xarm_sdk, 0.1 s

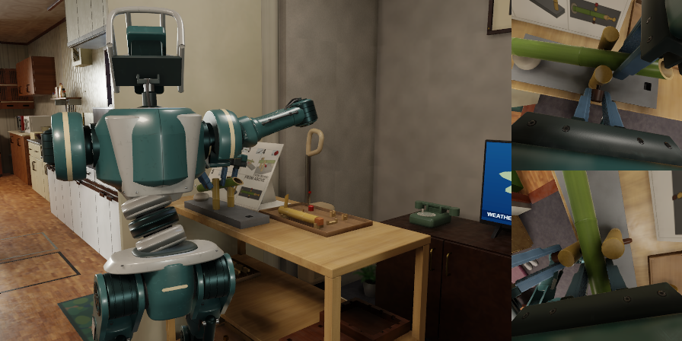R 359 -345 131, 1 22 -98, 16 -96 -21, 32. L 376 -270 128, 7 -52 -85, -98 -22 5, 20. Base. Camera -1180 229 433, 90 -41 -15, -41 -91 -1
right.set_servo_cartesian([359.1, -344.8, 131.3, -167.8, -2.4, 8.7])
right.set_gripper_position(251)
left.set_servo_cartesian([376.0, -270.0, 127.7, 176.8, -31.7, -75.9])
left.set_gripper_position(158)
base.move(0.0, 0.0, 0.0)

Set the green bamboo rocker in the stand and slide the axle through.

right.set_servo_cartesian([359.3, -344.8, 131.6, -167.7, -2.6, 8.7])
right.set_gripper_position(4)
left.set_servo_cartesian([376.5, -274.7, 126.7, 176.8, -31.6, -76.0])
left.set_gripper_position(1)
